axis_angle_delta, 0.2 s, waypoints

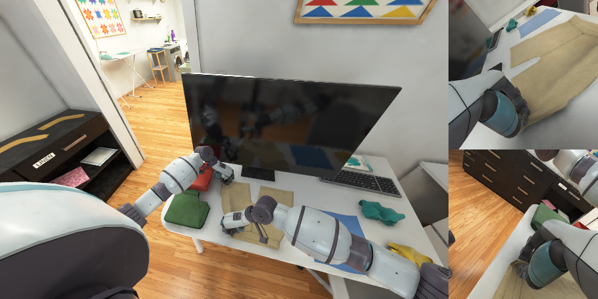R 358 113 294, 0 0 -100, -27 96 0, 1, tips 22 51 150, 30 73 153, 6 73 153. L 598 267 295, 0 0 -100, -37 93 0, 0, tips 22 -56 149, 31 -69 153, 6 -69 152. Base. Head 25 43. Camera 101 35 1080, 66 31 -68, 43 -90 0

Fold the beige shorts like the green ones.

right position: 0.0 0.0 0.0; gripper: 0.0; thumb: 0.3 2.5 -1.1; index: 0.0 -1.9 -0.8; middle: 0.0 -1.0 -0.4
left position: 0.0 0.1 -0.3; rotation: 0.79 0.59 0.16 0.2; thumb: 0.3 -2.1 -1.0; index: -0.1 1.8 -0.8; middle: 0.1 0.7 -0.2
base: 0.0 0.0 0.0
